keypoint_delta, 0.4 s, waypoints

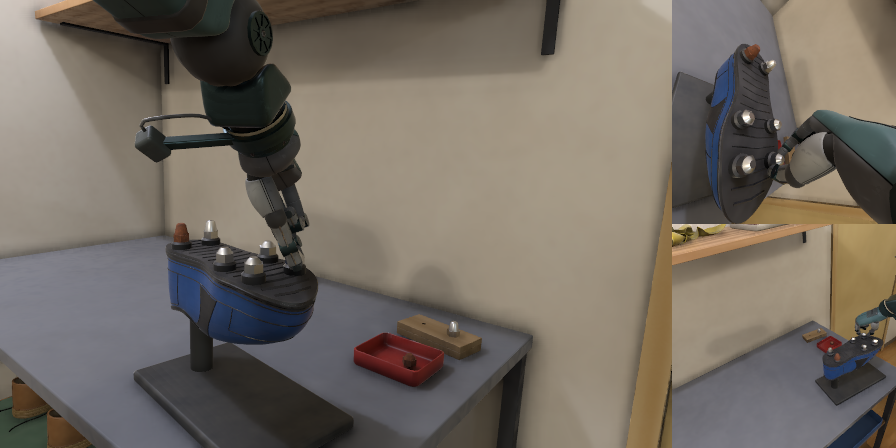R -41 123 503, 31 95 0, 1 0 100, 7, tips 15 31 125, 15 63 126, 7 44 74. Base. Camera 328, 1 17 98, 100 -4 0

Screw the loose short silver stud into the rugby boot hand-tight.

R507498501485504504488504490t503525490i505471488m500500497 B500500500
